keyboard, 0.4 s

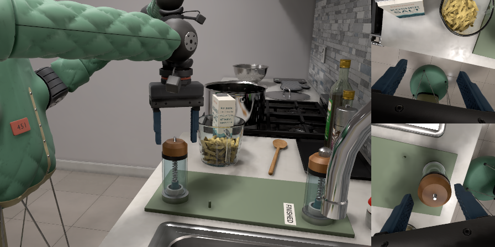R -20 243 739, 0 100 0, -98 0 -20, 68. L -20 131 1090, 14 99 -5, -21 -2 -98, 82. Camera 1311, 0 28 96, 100 -1 0

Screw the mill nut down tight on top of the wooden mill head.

R> d69 r18 w10 q7 L> a20 f41 s82 k5 e5 l13
